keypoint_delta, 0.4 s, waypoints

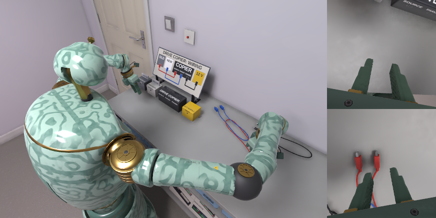R 369 703 432, 0 100 3, -92 1 -38, 30. L -192 645 850, 27 96 -2, 67 -21 -71, 30. Base. Camera 779, -4 68 73, 100 5 0

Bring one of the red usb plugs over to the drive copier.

R511516498507499488502500503 L499500500502498500502499500 B500500500
